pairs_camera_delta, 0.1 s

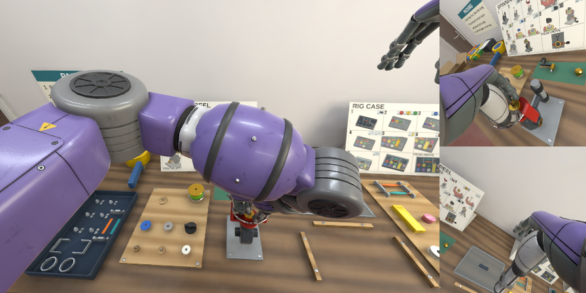R 347 -141 307, 0 82 57, 5 -57 82, 96, tips 15 -12 123, 21 106 124, 4 106 125, -13 107 122. L 70 154 396, 0 81 59, 73 40 -55, 18, tips 15 -30 124, 24 -63 125, 6 -64 124, -10 -43 56. Base. Head 3 34. Camera 516, 0 -83 -56

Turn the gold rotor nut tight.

R: position x=+0 y=+0 z=+1 | L: position x=-1 y=+0 z=+1 rotation rx=-1.3 ry=+12.9 rz=+9.1 grip=-15 thumb thumb_x=+1 thumb_y=-10 thumb_z=-3 index index_x=-1 index_y=+5 index_z=-1 middle middle_x=+0 middle_y=+4 middle_z=-1 ring ring_x=+0 ring_y=+0 ring_z=+0 | base forward=+0 left=+0 turn_left=+0.0 | head pan=+0.0 tilt=+0.1
